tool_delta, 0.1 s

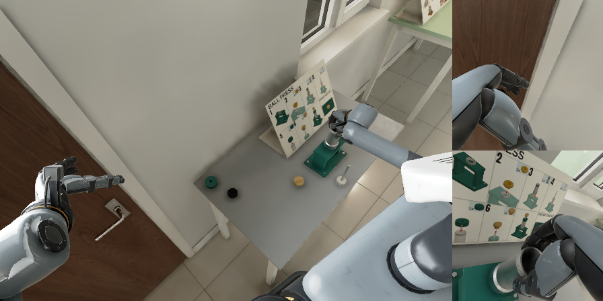R 360 882 686, 0 100 -1, -4 1 100, 40, tips 16 18 123, 26 74 125, 6 76 125, -13 42 56. L -307 421 259, 29 66 69, 94 -5 -35, 96, tips 17 13 122, 29 -106 123, 6 -107 125, -18 -107 121. Camera 1102, -8 82 57, 99 10 0

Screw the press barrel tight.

R500501499499499553485t504531491i499484496m500483495r500500501 L500500500t500500500i500500500m500500500
